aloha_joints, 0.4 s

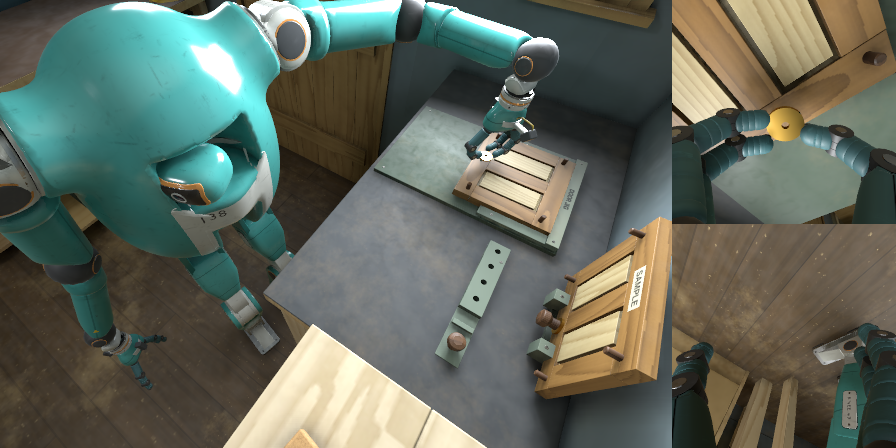R joints -9 7 41 30 -106 30 -72, -34 -403 358, 23 4 -97, -78 61 -16, 126, tips 0 -75 146, 12 74 147, -12 74 147. L joints 25 81 -7 91 82 -96 73, 401 530 910, 0 -1 -100, -45 -89 1, 23, tips 0 22 130, 12 -19 131, -12 -16 130. Torso joints 470. Base. Camera 540 -123 1461, -39 39 -83, 72 70 -1
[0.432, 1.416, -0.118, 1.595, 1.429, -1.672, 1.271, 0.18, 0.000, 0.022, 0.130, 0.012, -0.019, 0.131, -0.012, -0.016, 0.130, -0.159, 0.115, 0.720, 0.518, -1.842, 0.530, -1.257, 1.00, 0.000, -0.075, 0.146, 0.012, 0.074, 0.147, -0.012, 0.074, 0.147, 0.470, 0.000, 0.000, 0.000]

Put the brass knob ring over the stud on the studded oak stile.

[0.377, 1.424, -0.095, 1.581, 1.425, -1.638, 1.240, 0.06, 0.000, 0.016, 0.127, 0.012, -0.013, 0.128, -0.012, -0.013, 0.128, -0.159, 0.115, 0.721, 0.517, -1.841, 0.530, -1.258, 1.00, 0.000, -0.075, 0.146, 0.012, 0.074, 0.147, -0.012, 0.074, 0.147, 0.470, 0.000, 0.000, 0.000]
